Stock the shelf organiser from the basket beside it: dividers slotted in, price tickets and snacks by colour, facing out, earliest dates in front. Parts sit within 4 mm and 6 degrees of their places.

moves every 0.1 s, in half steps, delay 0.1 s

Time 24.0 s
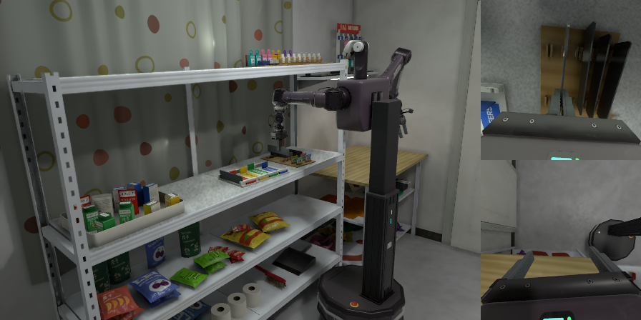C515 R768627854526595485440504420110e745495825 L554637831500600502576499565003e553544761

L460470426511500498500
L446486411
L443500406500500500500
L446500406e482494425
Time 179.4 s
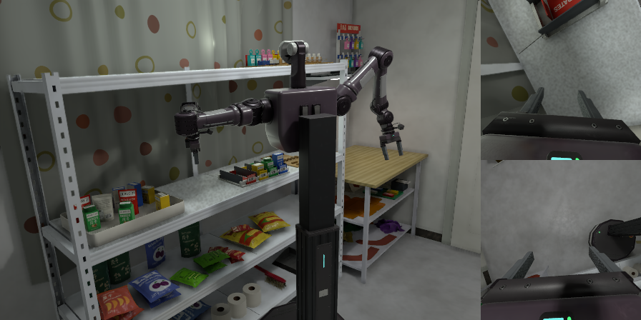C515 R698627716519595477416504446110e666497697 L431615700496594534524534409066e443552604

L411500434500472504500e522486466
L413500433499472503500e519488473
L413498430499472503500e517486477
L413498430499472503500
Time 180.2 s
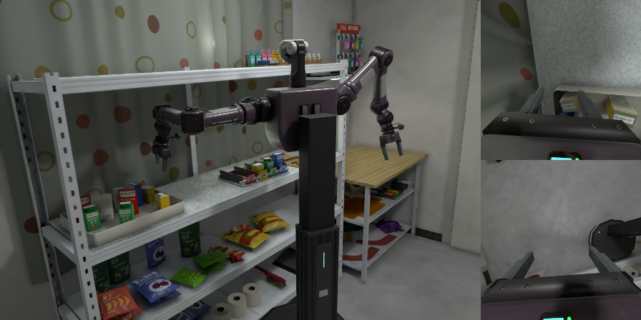C515 R698627716519595477416504446110e666496697 L391615670478594527559534427066e451548593

L419500427498474504500e492502507
L421504428496472500500e485498518
L437520439492478493500e473496534
L453536455489484488500
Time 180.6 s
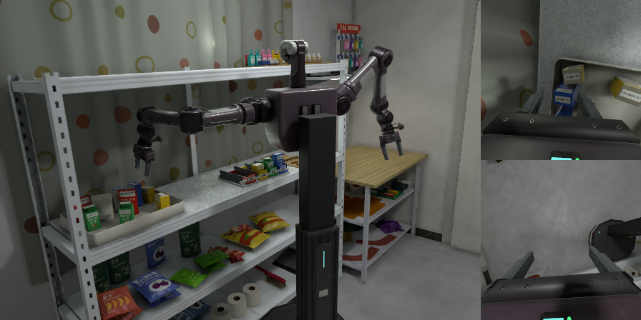C515 R698627716519595477416504446110e666496697 L372615654473594520573533440066e449548596

L475536477489490488500
L493524492491496492500
L502510499
L505500497
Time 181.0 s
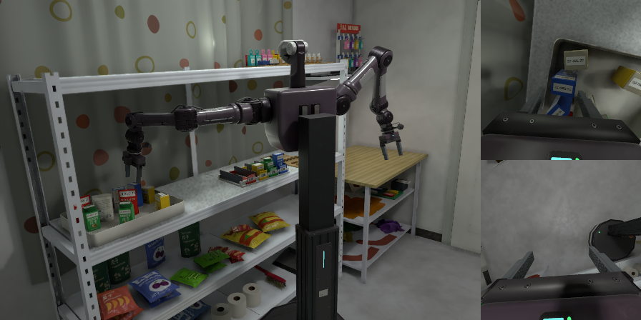C515 R697627716519595477416504446110e666496697 L365623648480597511580522444066e443547605

hold
hold
hold
hold
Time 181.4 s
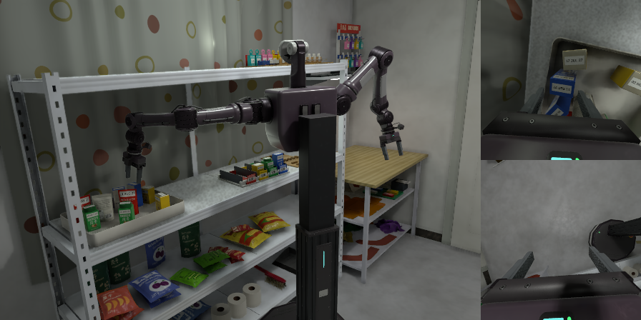C515 R698627716519595477416504446110e666496697 L366623648480598510580522444066e443547605

L501500502
L504500502
hold
hold
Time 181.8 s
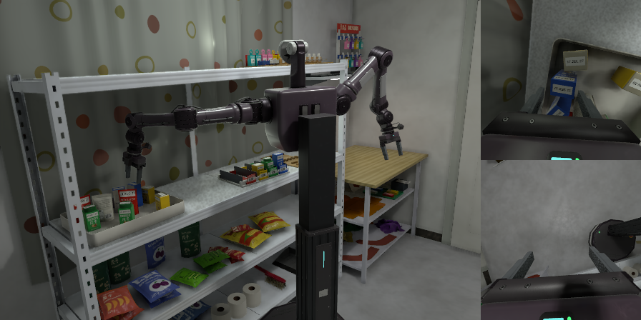C515 R698627716519595477416504446110e666496697 L366623648480598510580522444066e442547605

hold
L502498499
L502500499499500498500
L502504499498500497500
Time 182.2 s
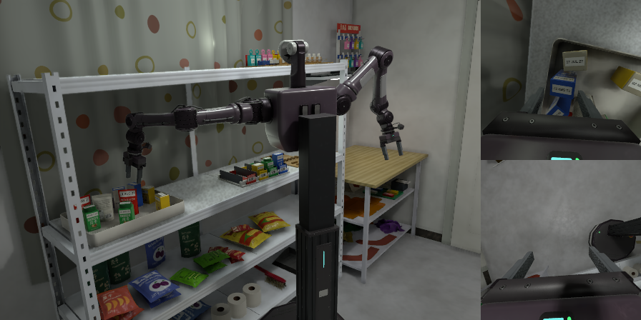C515 R698627716519595477416504446110e666496697 L366623648480598510580522444066e442547605

L500514500495500491500
L500532500491498484500
L500546500489498481500
L501552497491500480500
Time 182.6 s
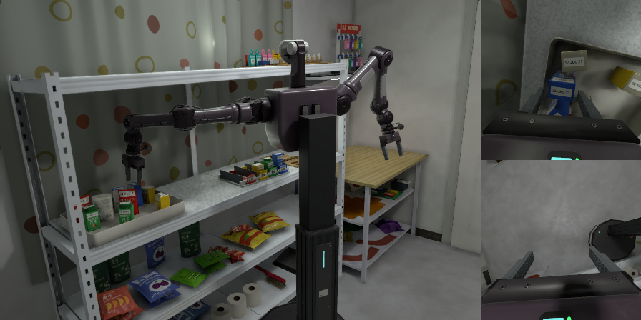C515 R698627716519595477416504446110e666496697 L365627648487599506582514444066e439547612

L502550496493500483500
L503536498495500491500
L503520498498500497500
L504508495
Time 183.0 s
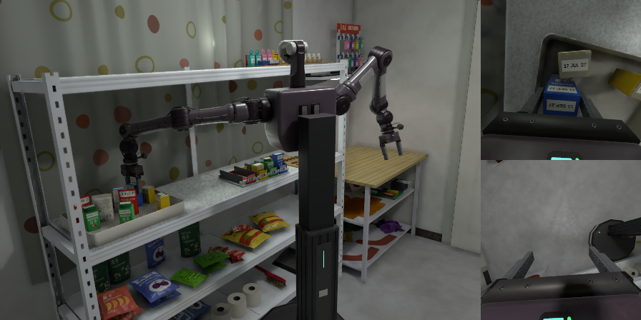C515 R697627717519595477416504446110e666496697 L365638649500600500583500444066e434550628

hold
hold
hold
hold
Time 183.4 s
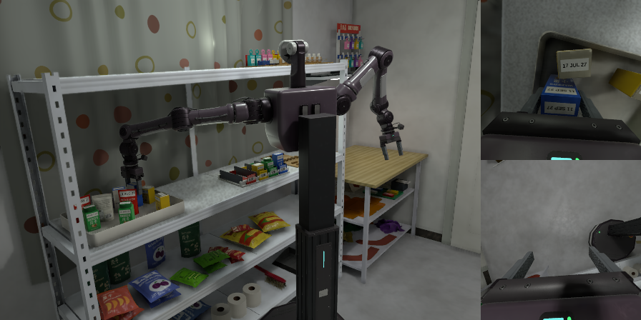C515 R698627716519595477416504446110e666496697 L366639648500600500583500444066e434551629

hold
hold
L503496498
hold
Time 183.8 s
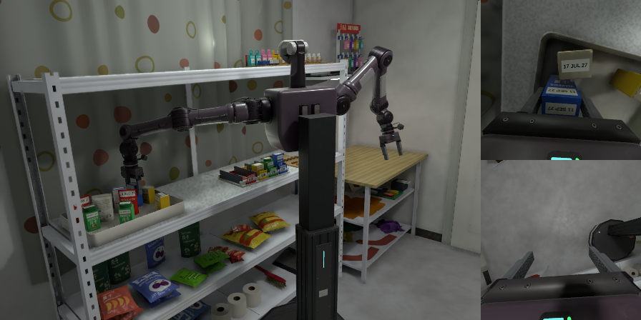C515 R698627716519595477416504446110e666496697 L365639648500600500583500444066e434551629

hold
hold
L502498499500500500497
hold
L503498498
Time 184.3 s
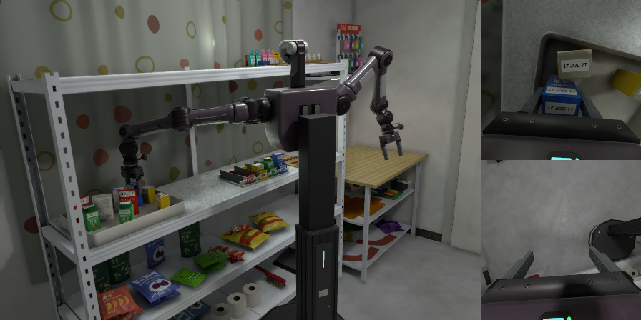C515 R698627716519595477416504446110e666496697 L365639648500600500583500444066e434551629

hold
hold
L502498499500500500497
hold
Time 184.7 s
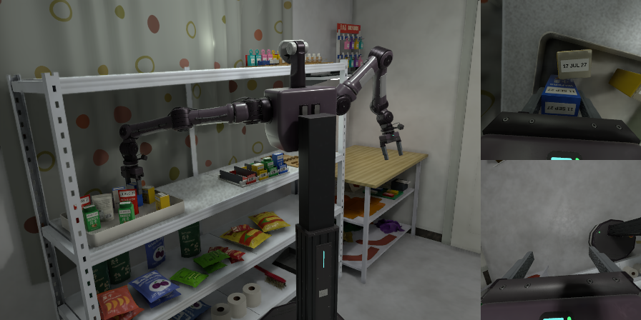C515 R698627716519595477416504446110e666496697 L366639648500600500583500444063e434551629

L502498499500500500497
L503498498
L503498498500500500497
hold
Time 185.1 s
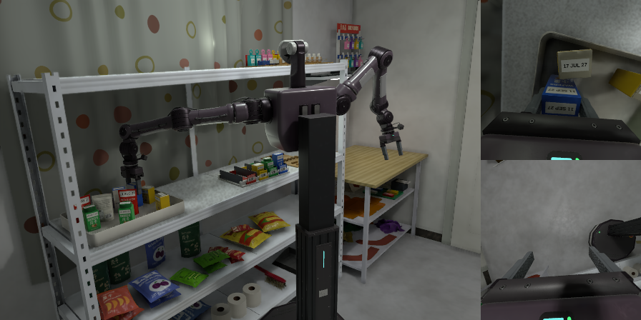C515 R698627716519595477416504446110e666496697 L365639648500600500583500444057e434551629

hold
hold
L502498499500500500497
L502498499500500500496
L503498498500500500509
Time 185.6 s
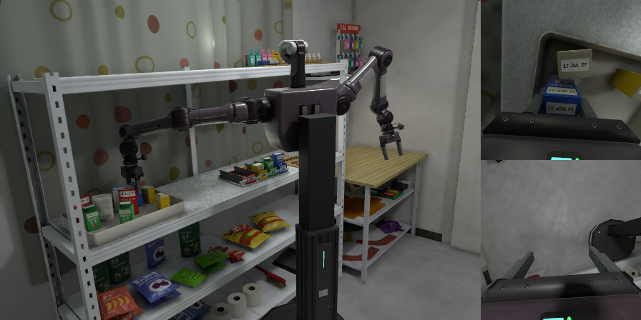C515 R698627716519595477416504446110e666496697 L365639648500600500583500444054e434551630

hold
hold
L502498499
hold
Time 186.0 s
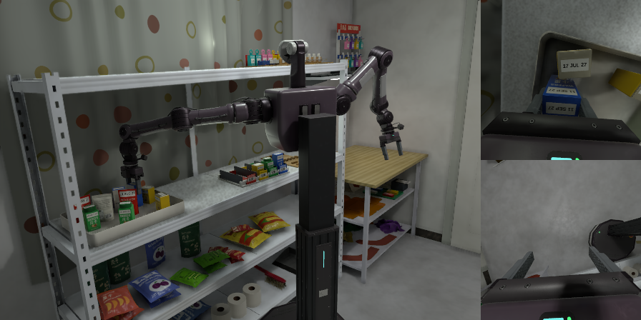C515 R698627716519595477416504446110e666496697 L365639648500600500583500444054e434551629

hold
L504484500502500503500
L506470499504500507500
L508448493508500514500
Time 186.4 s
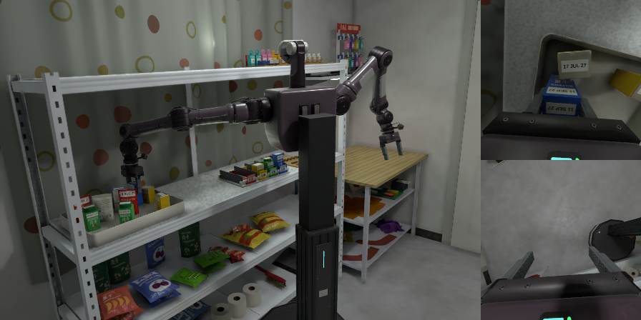C515 R697627717519595477416504445110e666496697 L365637649499600501583501444054e434550628

L509428492512500521500
L511418491515500526500
L516416495517502525500e548496408
L527420507518506524500e554498418
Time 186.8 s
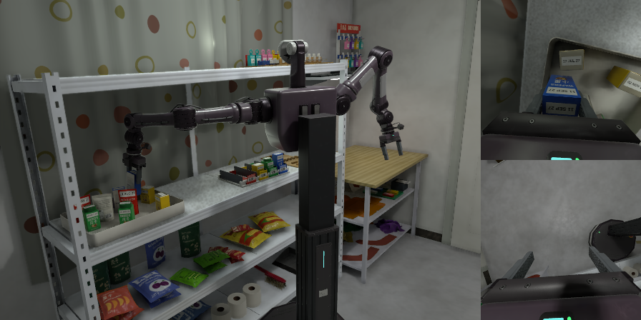C515 R698627716519595477416504445110e666496697 L367622647482598510581520445054e441546607

L542428524518512520500e553496428
L563452545514520513500e544482449
L581476560507526505500e530472469
L588490569503528501500
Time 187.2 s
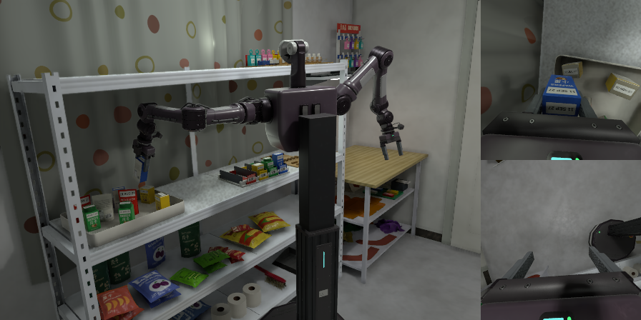C515 R698627716519595477416504445110e666496697 L378609654472593523571537439054e453545591

L589496571502530499500
L589498571503530498500
L590498568503530498500
L591496565502530499500
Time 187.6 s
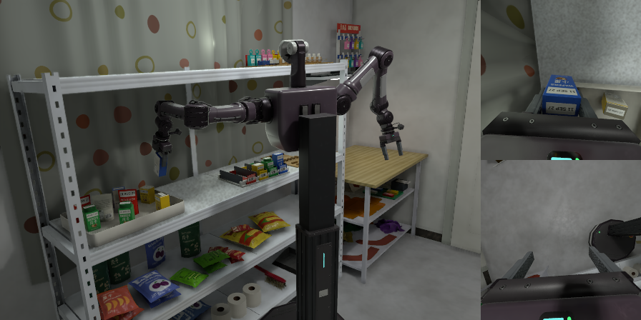C515 R698627716519595477416504445110e666496697 L398608670478593531555538426054e455542589

L591496565501530497500e486506512
L589496566502530496500e481512520
L589496566503530498500e481508523
L589496566502530499500e474506531
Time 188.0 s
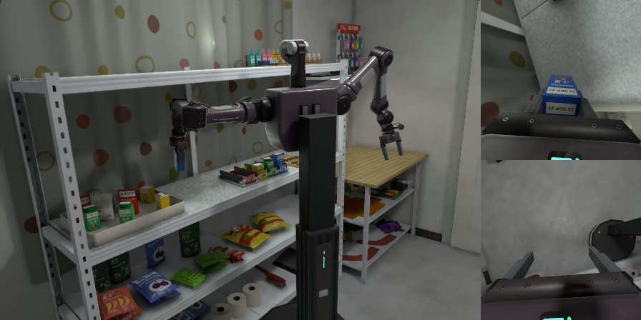C515 R698627716519595477416504445110e666496697 L418607685487592536537538415054e453543591

L589496566501530497500
L591496565502530496500
L591498565502528496500
L590496564502528496500
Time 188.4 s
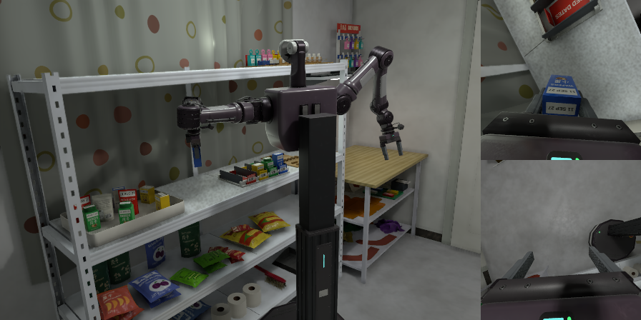C515 R698627717519595477416504445110e666496697 L435607699496592538520538410054e446544599

L590496564501530497500
L590496564501530497500
L590496564501530497500
L591496563501528497500
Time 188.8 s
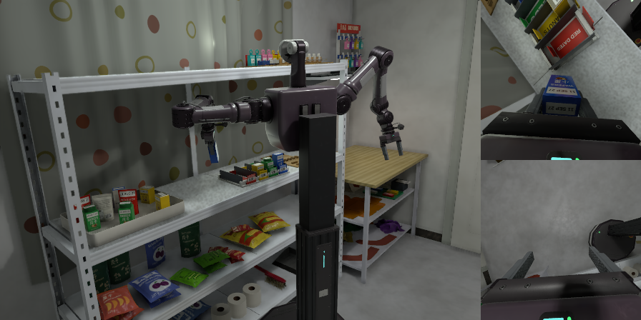C515 R698627716519595477416504445110e666496697 L458606715508592538497539408054e438546615

L591496563501528497500e476506599
L589496562501528497500e485500603
L589496562502528499500e495500607
L591496561502528499500e501502610
